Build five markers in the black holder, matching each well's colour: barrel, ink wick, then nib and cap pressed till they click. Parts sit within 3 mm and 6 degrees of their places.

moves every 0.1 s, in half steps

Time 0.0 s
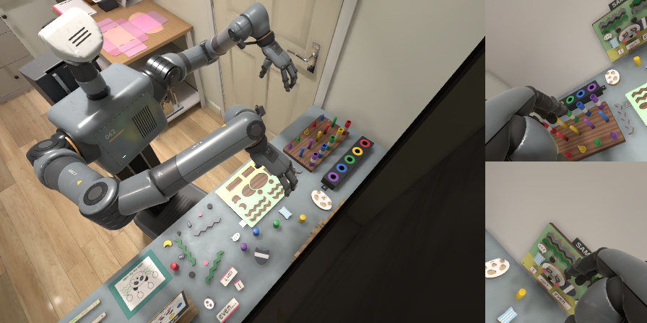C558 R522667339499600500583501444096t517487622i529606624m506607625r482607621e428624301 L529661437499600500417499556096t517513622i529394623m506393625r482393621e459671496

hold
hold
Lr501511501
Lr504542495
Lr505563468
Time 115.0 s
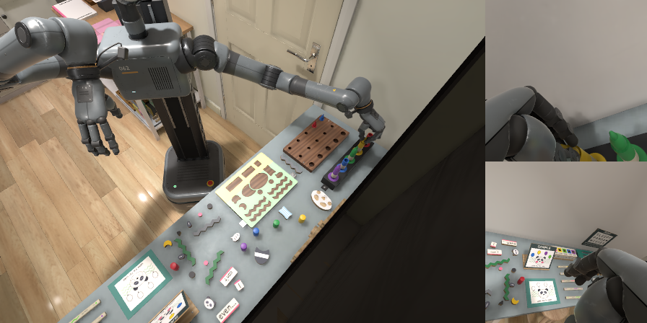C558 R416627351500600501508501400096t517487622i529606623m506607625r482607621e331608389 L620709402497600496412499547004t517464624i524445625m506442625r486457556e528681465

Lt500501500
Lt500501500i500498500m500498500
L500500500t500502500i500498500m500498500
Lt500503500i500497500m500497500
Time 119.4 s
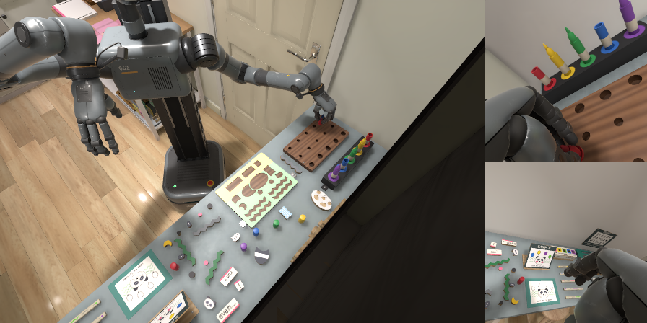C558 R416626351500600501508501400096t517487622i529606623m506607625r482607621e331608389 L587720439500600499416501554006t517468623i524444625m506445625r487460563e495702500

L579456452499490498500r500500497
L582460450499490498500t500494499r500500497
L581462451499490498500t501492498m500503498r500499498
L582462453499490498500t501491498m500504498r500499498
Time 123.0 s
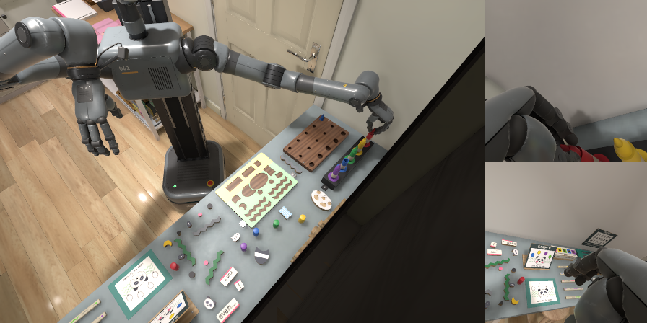C558 R416627351500600501508501400096t517487622i529606623m506607625r482607621e331608389 L631709413499600499408500539006t517467623i524444625m506445625r486457556e530676461

L500508500t501491498i500504499m500504498
L498508501t500497499i500502499m500502499
L499506498t500501500i500499500m500499500
L500504500t500501500i500499500m500499500
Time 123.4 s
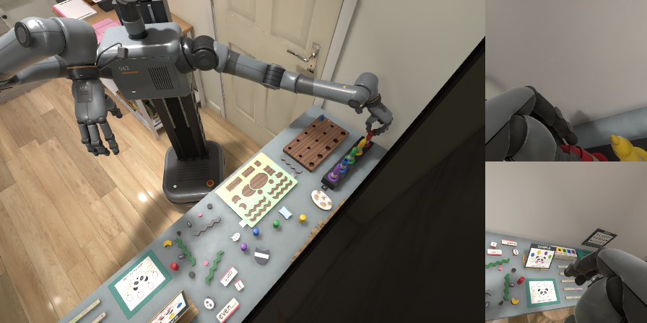C558 R416627351500600501508501400096t517487622i529606623m506607625r482607621e331608389 L631711413499600499408500539008t517468624i524443625m506444625r486457556e530677461

Lt500502500i500498500m500498500
Lt500502500i500497500m500497500
Lt500506500i501492500m500492500r500501502
Lt500506500i501490500m500489500r500501505
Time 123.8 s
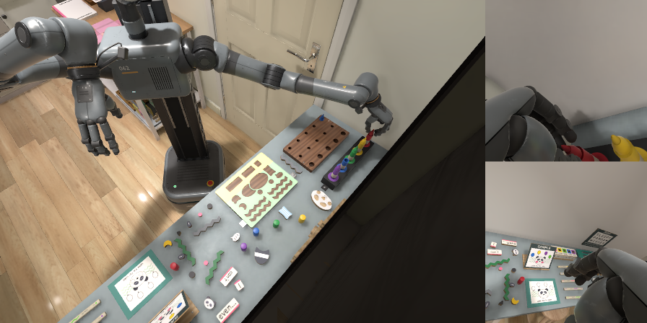C558 R416627351500600501508501400096t517487622i529606623m506607625r482607621e331608389 L631711413499600499408500539018t517472624i525438625m506438625r486457558e530677461

Lt500503500i501493500m500492500r500501505
L500492500m500497500r500501505
L500476500t500499500r500501505
L497452500r500501504
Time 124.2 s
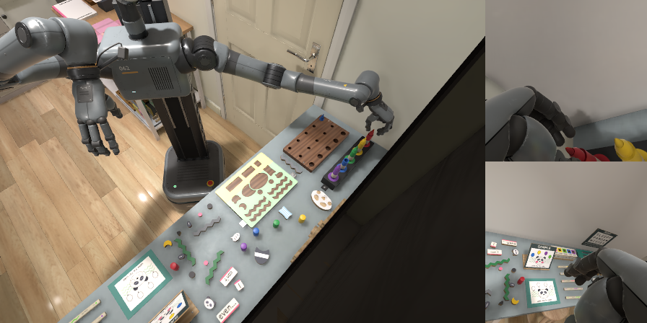C558 R416627351500600501508501400096t517487622i529606623m506607625r482607621e331608389 L631708413499600499408500539025t517474624i525433625m506433625r487459564e530676461

L497424500r500501503
L488420511
L463450534e494512549
L442490557501502502500
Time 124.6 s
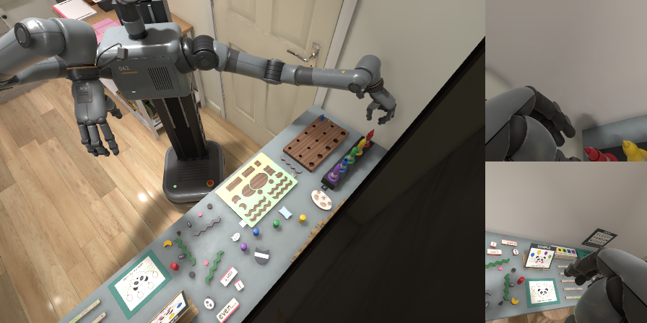C558 R416627350500600501508501400096t517487622i529606623m506607625r482607621e331608389 L626694417500600499408500539024t517474624i525433625m506433625r487460566e531674465

L435518570501504502500
L434532573
L431538572500502500500
L428538572503502500500
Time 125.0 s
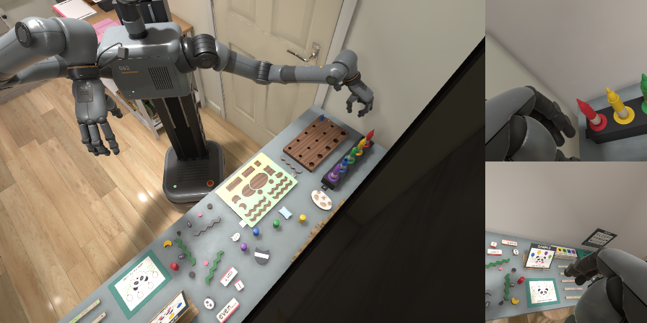C558 R416627351500600501508501400096t517487622i529606623m506607625r482607621e331608389 L613699431500600498409501540024t517474624i525433625m506433625r487460567e521688481

L430538573503504500500
L431538572
L431540572501502502500
L438548565501502502500
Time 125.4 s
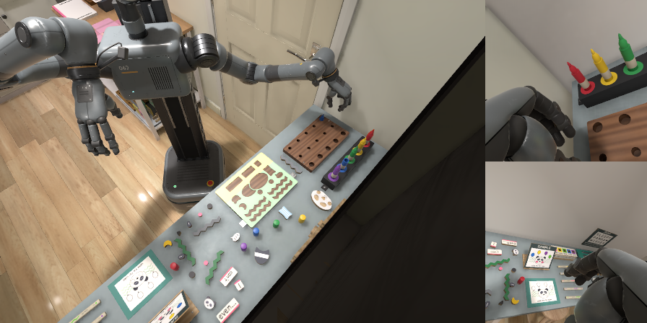C558 R416626351500600501508501400096t517487622i529606623m506607625r482607621e331608389 L597708448501600500409501542024t517474624i525433625m506433625r487460567e506698494

L452560550
L471574531
L488584514
L498580504t500495500i500505500m500505500
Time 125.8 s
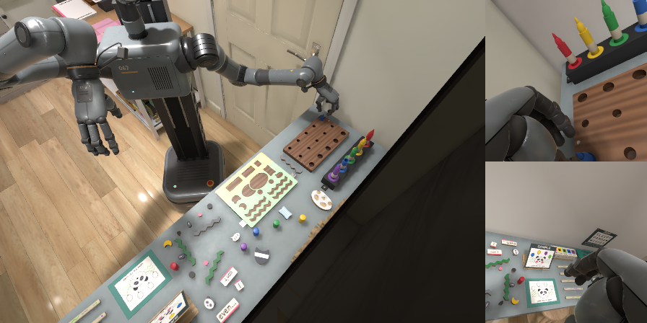C558 R416627351500600501508501400096t517487622i529606623m506607625r482607621e331608389 L591724454500600500410500543024t517473624i525433625m506433625r487460567e493704498

L500560500t500495499i500503499m500503499
L500538500t500498500i500502500
L500516500t500499500i500502500m500501500
Lt500495499i500503500m500503500r500500499
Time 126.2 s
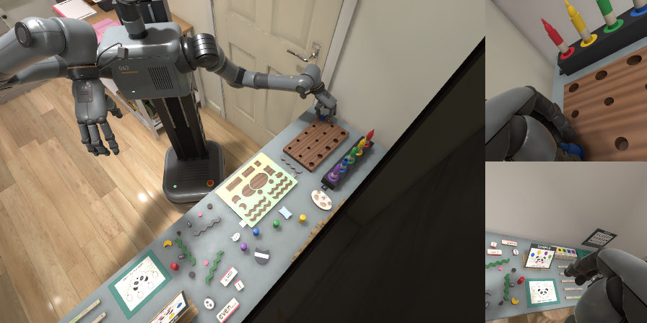C558 R416627351500600501508501400096t517487622i529606623m506607625r482607621e331608389 L591731454500600500410500543017t517470624i525436625m506436624r487460567e491706497

Lt500499500i500501500m500500501r500500501
Lm500501500
hold
hold
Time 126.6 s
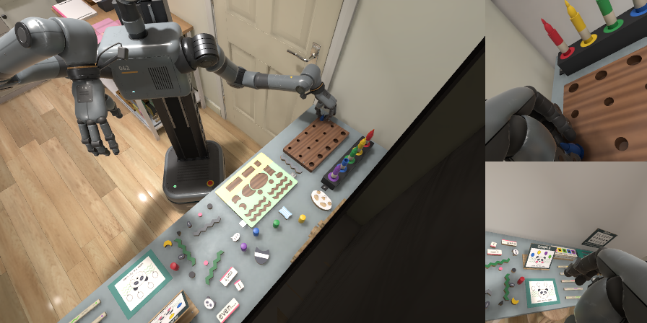C558 R416627351500600501508501400096t517487622i529606623m506607625r482607621e331608389 L591731454500600500410500543014t517469623i525437625m506438625r487460567e491706497

Lr500500499
L499500498t500495500i500505500m500505500
L498502497500502500500
Lt500495500i499506500m500505500
Lt501498499i500501499m500501499
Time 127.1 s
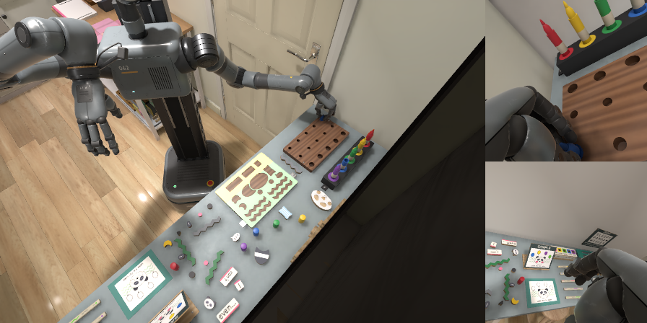C558 R416627351500600501508501400096t517487622i529606623m506607625r482607621e331608389 L591731454500600500410500543009t516467624i525441625m506442625r487460566e491706497

Lt501494498i500503499m500502499r500500499
Lt501491497i500504498m500503498r500500497
L500494500
L499476498r500500497
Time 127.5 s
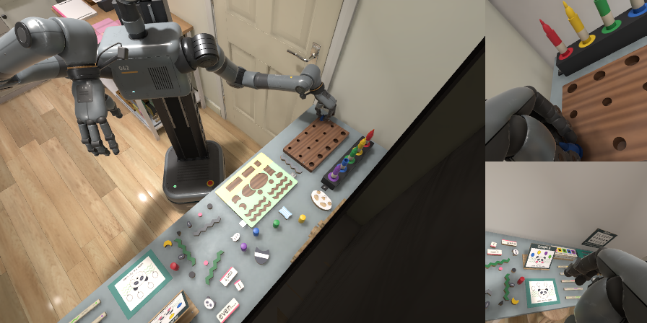C558 R416627351500600501508501400096t517487622i529606623m506607625r482607621e331608389 L591731454500600500410500543008t516466623i525441625m506442624r487460564e491706497

L501458484500502500500m500504499r500500497
L503444456500506500500r500500497
L505440429500508500500
L508446413500510500500r500500497
